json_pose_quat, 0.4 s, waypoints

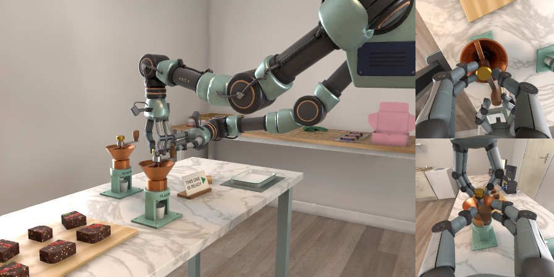R 631 23 206, 21 96 -17, 98 -21 0, 24, tips 0 -21 145, 12 19 147, -12 20 146. L 636 110 212, -1 0 -100, 91 -41 0, 24, tips 0 21 145, 12 -19 147, -12 -20 146. Base. Camera 14 1005 422, 45 -88 -16, -89 -46 1
{"right": {"position": [0.631, 0.023, 0.206], "rotation": [0.403, -0.596, -0.481, -0.501], "gripper": 0.024, "thumb": [0.000, -0.021, 0.145], "index": [0.012, 0.019, 0.147], "middle": [-0.012, 0.020, 0.146]}, "left": {"position": [0.636, 0.110, 0.212], "rotation": [0.000, -0.841, -0.541, 0.003], "gripper": 0.024, "thumb": [0.000, 0.021, 0.145], "index": [0.012, -0.019, 0.147], "middle": [-0.012, -0.020, 0.146]}, "base": [0.000, 0.000, 0.000]}

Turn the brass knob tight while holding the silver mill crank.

{"right": {"index": [0.012, 0.020, 0.147], "middle": [-0.012, 0.020, 0.147]}, "left": {"position": [0.636, 0.111, 0.211], "rotation": [0.001, -0.849, -0.529, 0.004], "gripper": 0.005, "thumb": [0.000, 0.006, 0.139], "index": [0.012, -0.006, 0.143], "middle": [-0.012, -0.007, 0.142]}}
